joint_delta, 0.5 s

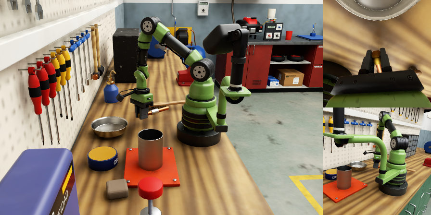R joints 29 50 124 19 8 90, 229 -118 948, 2 4 -100, 62 -79 -2, 19. Camera 221 1022 1439, -6 -93 -37, -100 6 1

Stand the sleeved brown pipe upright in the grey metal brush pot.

R514274555582832131481
